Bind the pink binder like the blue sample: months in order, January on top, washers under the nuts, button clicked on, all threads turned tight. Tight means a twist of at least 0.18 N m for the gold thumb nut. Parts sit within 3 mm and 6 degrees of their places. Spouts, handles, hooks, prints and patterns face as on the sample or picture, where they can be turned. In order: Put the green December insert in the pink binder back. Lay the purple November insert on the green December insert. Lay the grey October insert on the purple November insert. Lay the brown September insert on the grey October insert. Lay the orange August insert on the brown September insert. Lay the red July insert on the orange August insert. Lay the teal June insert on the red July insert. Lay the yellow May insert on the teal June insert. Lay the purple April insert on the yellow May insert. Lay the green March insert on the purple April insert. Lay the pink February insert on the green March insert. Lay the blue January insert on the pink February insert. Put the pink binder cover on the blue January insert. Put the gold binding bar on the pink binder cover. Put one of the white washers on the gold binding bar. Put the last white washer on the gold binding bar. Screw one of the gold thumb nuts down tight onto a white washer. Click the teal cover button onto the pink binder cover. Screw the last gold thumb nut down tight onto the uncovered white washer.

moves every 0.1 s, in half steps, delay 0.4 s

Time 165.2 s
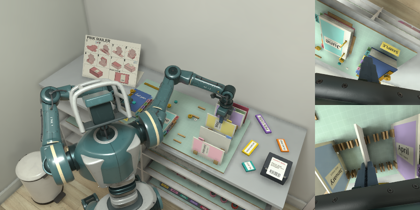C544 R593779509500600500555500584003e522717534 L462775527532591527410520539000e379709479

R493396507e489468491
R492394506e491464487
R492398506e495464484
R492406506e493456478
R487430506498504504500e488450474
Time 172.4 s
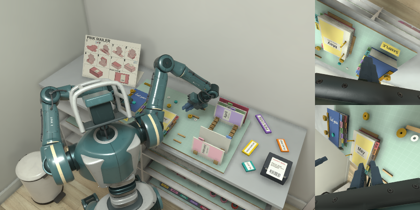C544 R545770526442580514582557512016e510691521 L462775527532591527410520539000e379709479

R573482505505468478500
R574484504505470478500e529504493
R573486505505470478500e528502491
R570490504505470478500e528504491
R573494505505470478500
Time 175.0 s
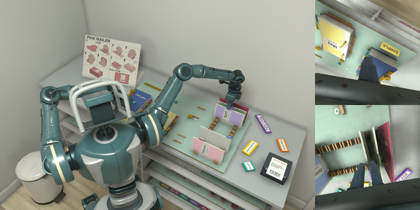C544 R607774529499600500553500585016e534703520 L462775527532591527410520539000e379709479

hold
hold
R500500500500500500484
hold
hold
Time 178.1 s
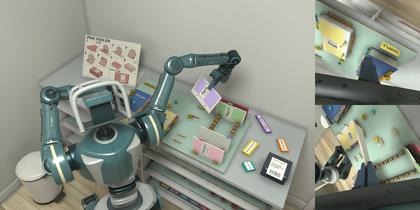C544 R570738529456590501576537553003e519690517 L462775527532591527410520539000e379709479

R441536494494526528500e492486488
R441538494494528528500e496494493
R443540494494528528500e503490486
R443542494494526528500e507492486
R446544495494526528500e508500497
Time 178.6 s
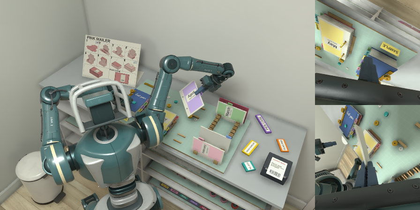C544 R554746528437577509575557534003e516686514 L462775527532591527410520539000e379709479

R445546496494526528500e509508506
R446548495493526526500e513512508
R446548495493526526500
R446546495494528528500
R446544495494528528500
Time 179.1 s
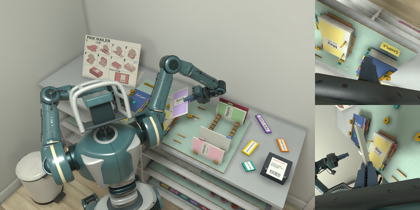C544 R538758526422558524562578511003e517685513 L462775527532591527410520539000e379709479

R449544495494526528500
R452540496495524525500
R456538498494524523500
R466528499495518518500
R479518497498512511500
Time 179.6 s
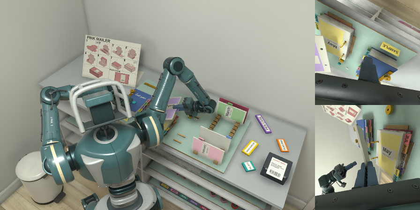C544 R523771525418540541541591493003e523690515 L462775527532591527410520539000e379709479

R490508499
R497502499
hold
hold
R500498500501500502500
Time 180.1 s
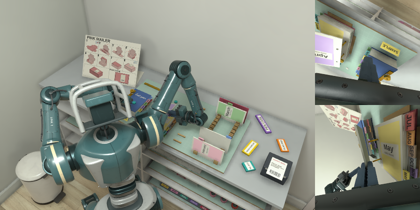C544 R516777524420530552526595485003e529695516 L462775527532591527410520539000e379709479

R500500500
R501506502
R501510502498500501500
R501514502497500499500
R498514501498500497500e505502497
R498512501497500495500
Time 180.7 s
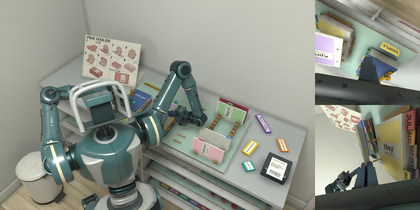C544 R516778524420529552525596485003e530695516 L462775527532591527410520539000e379709479

R498510501497500495500
hold
R500502500
hold
hold
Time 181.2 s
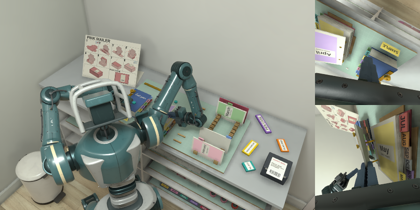C544 R515781525421533551528594483003e531696516 L462775527532591527410520539000e379709479

R498510501498500497500
R498520501494500492519
R501526497490500485500
R504528495487498480500
R509530492488498482500
R516530487488500486500
R522520486491500489500
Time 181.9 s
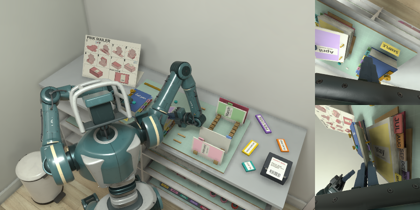C544 R515785525423540550534592479013e529696517 L462775527532591527410520539000e379709479

R525508483493500490500
R527500482496500491500
R528498484496498491494
R526490492498494489500
R523478502500488488500
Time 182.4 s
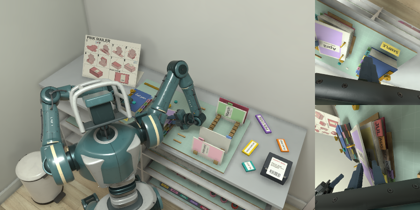C544 R520791521429554545546584471022e526697520 L462775527532591527410520539000e379709479

R527466511502480484500
R533456517504472481500
R538454518505470478500
R543456517506470480500e470478494
R547458517506470480500e481484493
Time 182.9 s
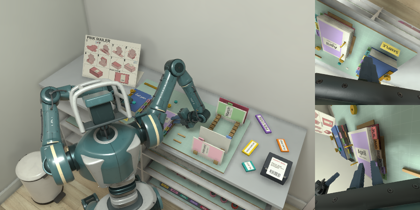C544 R527786520432562538557578475016e521695521 L462775527532591527410520539000e379709479

R551460516506468480500e485490495
R555464514505468478500e491494497
R557468513505470478500e498496497
R558470512505470478500e503498498
R561472513505470478500e511500498
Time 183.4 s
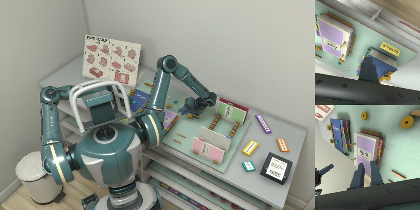C544 R539775525436574523575566498016e513690520 L462775527532591527410520539000e379709479

R565476512506470480500
R567478511506470480500
R570480511505470478500
R573482512505470478500e526508495
R574486511505468478500e529508493
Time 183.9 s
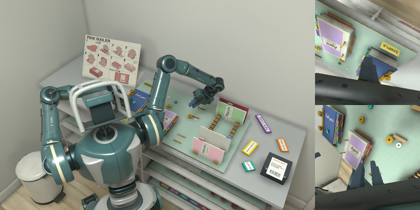C544 R555767529448585510584549523016e514690519 L462775527532591527410520539000e379708479

R574488511505468478500e530508495
R573490509506470477500e528510496
R573494509506470477500e528512496
R573498509505470478500e529516497
R573502512505470478500e528524506
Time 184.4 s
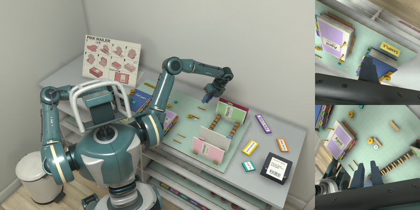C544 R574762532464593501582531549016e521692518 L462775527532591527410520539000e379709479

R573508512505470478500e525532512
R573512512506470477500
R570514511506470480500
R563514511504474481500
R547512510503480483500
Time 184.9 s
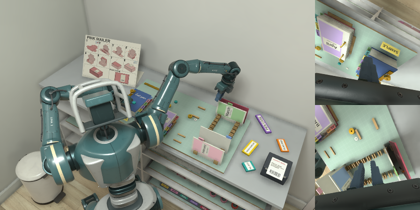C544 R593762535484599498569513571016e529698519 L462775527532591527410520539000e379709479

R530508506502488489500
R514502503502494496500
hold
R500500500
hold
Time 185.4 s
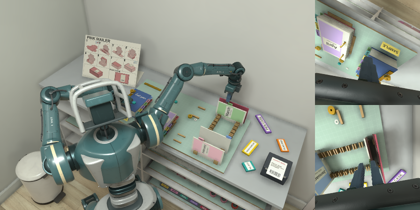C544 R607765538499600500554501584016e535703519 L462775527532591527410520539000e379709479

R502502499
R503508498
R508518494e508504494
R515534490e516510495
R518546488e519518497
R517552489e519522500
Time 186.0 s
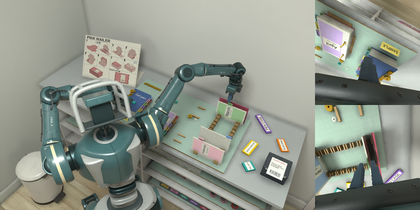C544 R608765538499600500553500585016e536704519 L462775527532591527410520539000e379709479

R513548491e514520500
R508534494e510514501
R503520498e506508501
hold
R500502500
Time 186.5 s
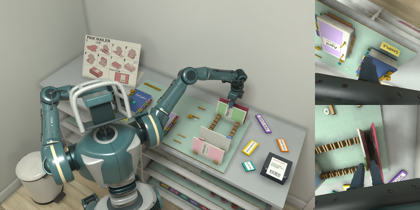C544 R612777535499600500553500585016e540708518 L462775527532591527410520539000e379709479

R500500500500500500484
hold
hold
hold
hold
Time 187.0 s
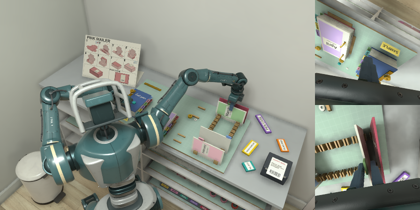C544 R612779535499600500553500585016e541709518 L462775527532591527410520539000e379709479

hold
R500486500
R498466501
R495436503
R492410506
R492394506
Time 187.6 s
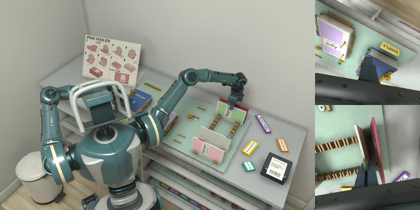C544 R612778535499600500553500585003e541709518 L462775527532591527410520539000e379709479

R492392506
R492398506
R492408506
R483430504499502503500
R474454500498508508500
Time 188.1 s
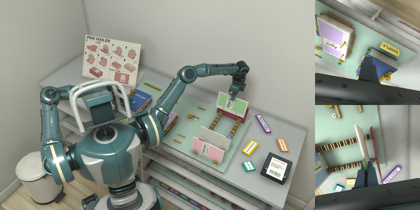C544 R611756536499600500553500585003e538703516 L462775527532591527410520539000e379709479

R454470499497516517500
R437476499495522522500e481482500
R425478499495524525500e473478503
R421480497494526528500e472478504
R422492494493526529500e469478504
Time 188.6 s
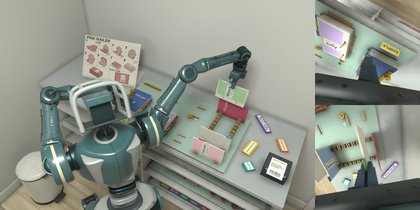C544 R604739536493600499558505581003e538700514 L462775527532591527410520539000e379709479

R422502494493526529500e466478506
R422508494494526528500e463484510
R423512493494528528500e463486510
R427518491494528528500e466486506
R430524489494526528500e471486503
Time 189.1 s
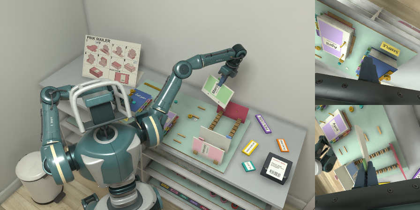C544 R584736535469595498572525565003e529694515 L462775527532591527410520539000e379709479

R431528490494526528500e475488502
R435530492494526528500e481486496
R437534491494526528500e485482488
R438536490494526528500e491478479
R438538490494528528500e493484486
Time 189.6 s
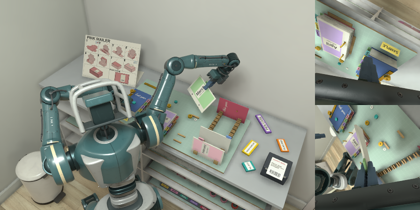C544 R565741532447584504577546544003e520690516 L462775527532591527410520539000e379709479

R440540489494528528500e493496497
R441544491494526528500e496504505
R441544491494526528500e500506507
R443546490494526528500e504506507
R443546490494526528500e510510508
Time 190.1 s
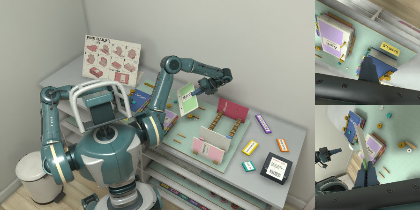C544 R548751530429569516571567522003e517686513 L462775527532591527410520539000e379709479

R444548491494526528500e514512507
R444546491493526526500e519514507
R446544490492526527500e523516506
R446544490494526528500
R448542494493526526500
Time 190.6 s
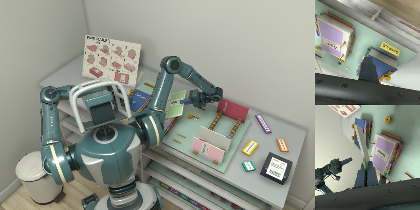C544 R533764527419551531554584503003e519688515 L462775527532591527410520539000e379709479

R452536493494524523500
R465528494495518518500
R478518495499512513500
R490508499
hold
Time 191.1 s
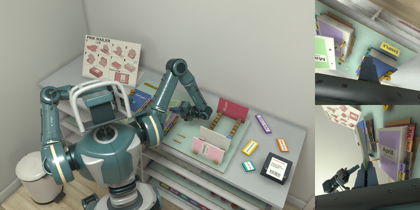C544 R519775525419534548531594487003e526694517 L462775527532591527410520539000e379709479

hold
hold
R500506500
R500510500
R500514500499502498500
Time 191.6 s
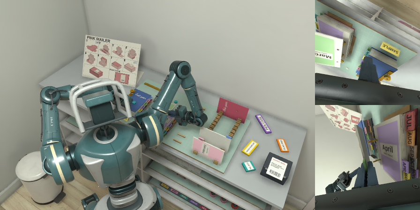C544 R516777524420529552525596485003e529696517 L462775527532591527410520539000e379709479

R500514500497502495500
R497512499497500495500
R498510501497498495500
R500506500
hold
hold
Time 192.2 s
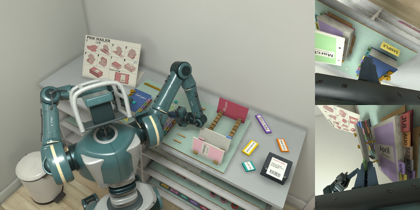C544 R516780524421531552527595484003e530697517 L462775527532591527410520539000e379709479

R498510501498500497500
R498522501494500492519
R502528496489500483500
R507528493484498479500
R512526490486498483500
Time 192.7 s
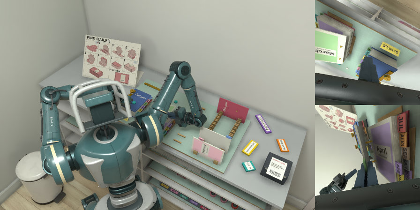C544 R515782525421535551530594482003e529697518 L462775527532591527410520539000e379709479

R518522488492500488500
R527514482493500490500
R532504479493500490494
R527496480496498491500
R520490482499496491500
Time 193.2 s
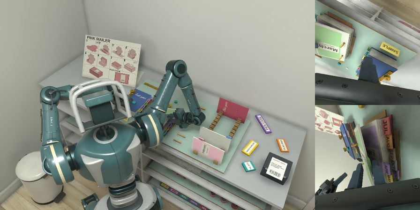C544 R518789523427550546543586474022e525698521 L462775527532591527410520539000e379709479

R512478482500488488500e476482497
R508466480501478483500e461472495
R506458477504472481500
R508454473505470478500
R513454470505468478500
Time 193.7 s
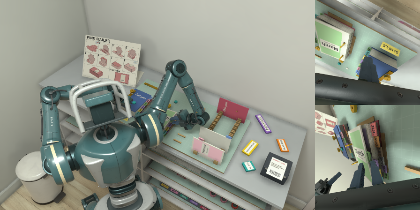C544 R524787518430558542552581473016e523697521 L462775527532591527410520539000e379709479

R517456467505468478500
R520460465505468478500
R522464464506466477500
R525466462506466477500
R527470461505468478500e477478479
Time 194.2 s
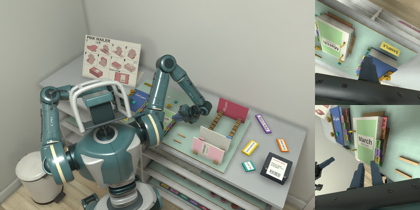C544 R527776510434571526572569493016e510690520 L462775527532591527410520539000e379709479

R530474459505468478500
R533476459505468478500
R533478459503468476500
R535482458503468476500
R536486457506468477500e492496496
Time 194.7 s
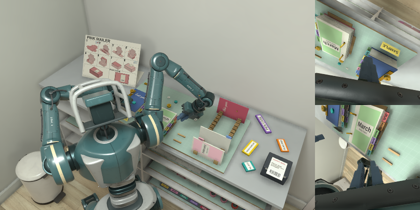C544 R534767500445583512583552520016e503684515 L462775527532591527410520539000e379709479

R538488456506468477500e496500501
R538490456503468476500e499500498
R540492455503468476500e504502502
R542498455505468478500e509504503
R544502454505468478500e515506505
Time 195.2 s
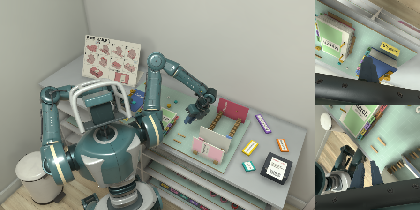C544 R544762489462592502582533546016e500682513 L462775527532591527410520539000e379709479

R544506454505468475500e517502501
R540510455505468475500e520502501
R537514459505468478500e521496491
R535516462503472479500e520494487
R527512472503478483500e518496491
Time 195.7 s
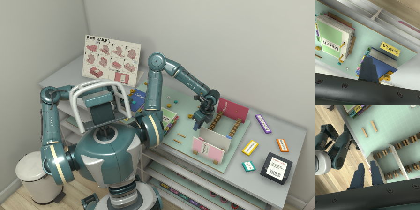C544 R555762477483598499570513570016e503682513 L462775527532591527410520539000e379709479

R517508482502486489500e512500497
R506504491
R501502497499498498500
R500500500
hold
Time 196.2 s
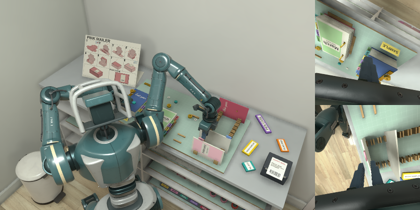C544 R563765468499600500554500584016e508681511 L462775527532591527410520539000e379709479

hold
R505508497
R508518494
R515534490e539510501
R518546488e552522509
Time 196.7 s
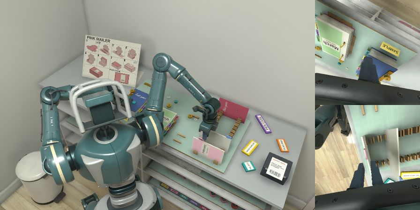C544 R564765468500600500553500585016e508682511 L462775527532591527410520539000e379709479

R517552489e551520505
R513548491
R507534496
R503520498
R502508499
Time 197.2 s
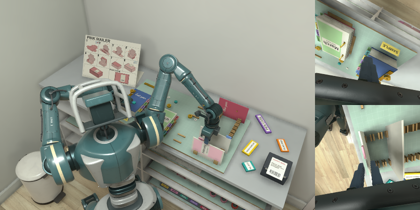C544 R567774466499600500553501585016e518685511 L462775527532591527410520539000e379709479

hold
hold
R500500500500500500484
hold
hold
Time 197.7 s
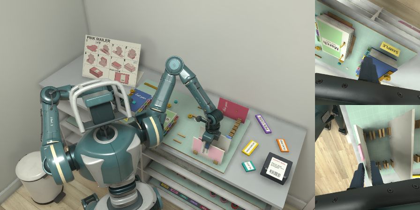C544 R568780465500600500553500585016e522686510 L462775527532591527410520539000e379709479

hold
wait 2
R498484501
R497466502
R495436503
R493412504
